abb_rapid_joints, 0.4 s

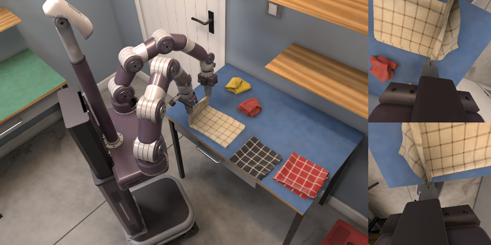R joints -46 31 21 96 -5 30 26, 354 101 876, 6 0 -100, 41 -91 2, 2. L joints 1 31 34 71 12 49 -158, 497 165 879, -7 -16 -98, -52 85 -10, 1. Torso joints 677. Base. Camera -21 -922 2066, 20 62 -76, 91 -41 -9
T_ROB_R: MoveAbsJ [-46.0,30.6,20.9,95.8,-4.9,30.3,26.3], vmax, fine, tool0;
T_ROB_R: g_MoveTo 1.7;
T_ROB_L: MoveAbsJ [1.4,30.8,34.5,71.2,11.9,48.6,-158.4], vmax, fine, tool0;
T_ROB_L: g_MoveTo 1.3;
Set_torso [677.3];
Set_base [0.0,0.0,0.0];

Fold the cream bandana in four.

T_ROB_R: MoveAbsJ [-39.7,27.1,21.8,99.4,-5.9,29.0,20.4], vmax, fine, tool0;
T_ROB_R: g_MoveTo 0.5;
T_ROB_L: MoveAbsJ [-3.9,33.4,32.3,67.7,12.4,49.7,-154.2], vmax, fine, tool0;
T_ROB_L: g_MoveTo 2.3;
